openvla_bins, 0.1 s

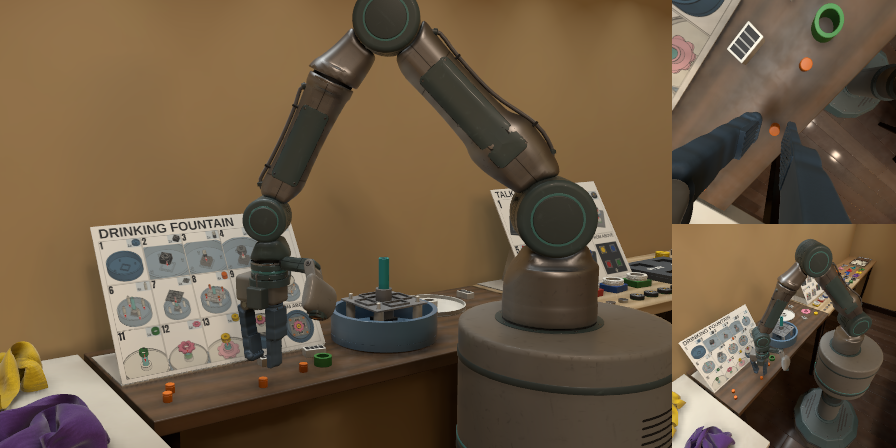R -111 234 1311, 2 99 16, 84 7 -54, 29. Base. Camera 470, -1 -99 -14

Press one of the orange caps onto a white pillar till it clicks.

126 130 127 128 128 128 81 128 128 128
